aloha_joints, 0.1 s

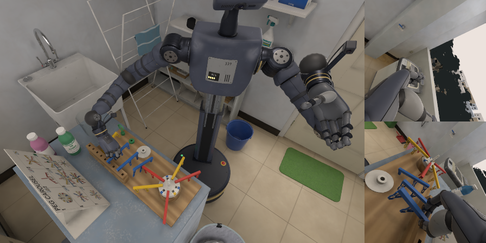R joints -9 51 10 88 86 -69 -85, 425 -458 110, 18 -9 -98, 42 91 0, 6, tips 16 36 124, 23 58 125, 7 57 125, -10 43 56, -22 42 51. L joints 57 41 -12 139 28 -103 145, 515 246 657, 85 -52 4, -50 -80 33, 96, tips 15 12 123, 21 -106 124, 4 -106 125, -13 -107 122, -28 -104 102. Torso joints 917. Base. Camera 877 -25 1003, -64 -12 -76, -21 98 2
[0.995, 0.723, -0.214, 2.422, 0.494, -1.794, 2.529, 1.00, 0.015, 0.012, 0.123, 0.021, -0.106, 0.124, 0.004, -0.106, 0.125, -0.013, -0.107, 0.122, -0.028, -0.104, 0.102, -0.163, 0.887, 0.179, 1.534, 1.502, -1.205, -1.480, 0.07, 0.016, 0.036, 0.124, 0.023, 0.058, 0.125, 0.007, 0.057, 0.125, -0.010, 0.043, 0.056, -0.022, 0.042, 0.051, 0.917, 0.000, 0.000, 0.000]

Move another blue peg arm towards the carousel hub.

[0.993, 0.723, -0.214, 2.420, 0.493, -1.791, 2.528, 1.00, 0.015, 0.012, 0.123, 0.021, -0.106, 0.124, 0.004, -0.106, 0.125, -0.013, -0.107, 0.122, -0.028, -0.104, 0.102, -0.279, 0.822, 0.276, 1.592, 1.505, -1.097, -1.605, 0.00, 0.017, 0.057, 0.115, 0.022, 0.048, 0.122, 0.006, 0.047, 0.120, -0.010, 0.042, 0.056, -0.021, 0.042, 0.051, 0.917, 0.000, 0.000, 0.000]
